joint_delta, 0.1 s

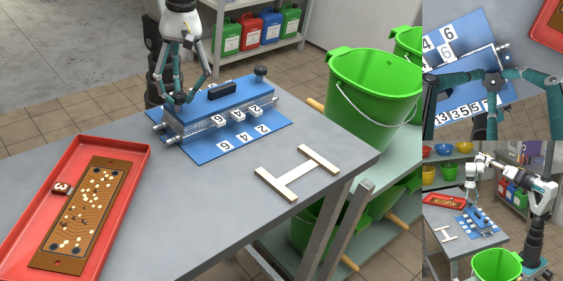R joints 130 75 -108 130 106 -96 -154, 449 -341 109, 0 0 -100, -88 -48 0, 28, tips 0 -19 200, 17 12 200, -19 10 200. Torso joints 282. Base. Camera 987 -841 587, -51 58 -63, 72 69 7

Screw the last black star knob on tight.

R498501501499502500481483t500515493i481486491m521490491 B500500500
